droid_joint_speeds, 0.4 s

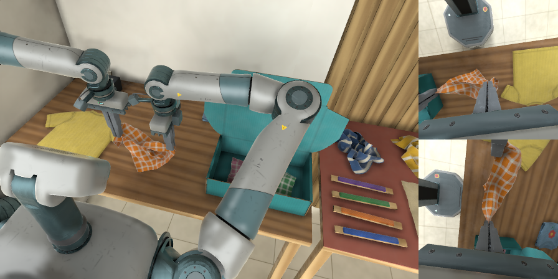R joints 119 23 -91 117 -68 87 4, 467 -35 180, 10 0 -99, 99 0 10, 2. L joints 136 36 -109 123 120 -79 79, 458 145 200, 10 0 -100, 0 100 0, 2. Torso joints 530. Base. Camera -125 -287 840, 70 15 -70, 24 -97 3

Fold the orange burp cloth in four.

[-0.14, -0.01, -0.11, -0.11, -0.09, -0.06, -0.13, 0.99, -0.18, -0.03, -0.08, -0.09, -0.10, 0.06, -0.08, 1.00, 0.001, 0.000, 0.000, 0.000]
